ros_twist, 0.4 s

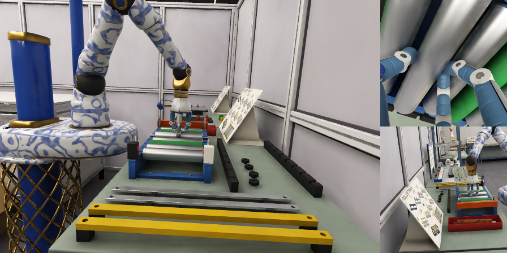R 407 52 75, -1 0 -100, -2 100 0, 25, tips 0 -46 148, 6 4 147, -7 4 146. Base. Camera 486 -872 286, -4 98 -19, 100 5 4

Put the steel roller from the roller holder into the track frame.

twist: {linear: {x: 0.000, y: 0.000, z: -0.009}, angular: {x: 0.00, y: 0.00, z: 0.00}}
gripper: {position: 0.010}
thumb: {thumb_x: 0.000, thumb_y: 0.000, thumb_z: 0.000}
index: {index_x: 0.000, index_y: 0.000, index_z: 0.000}
middle: {middle_x: 0.000, middle_y: 0.000, middle_z: 0.000}
cmd_vel: {linear: {x: 0.000, y: 0.000}, angular: {z: 0.000}}
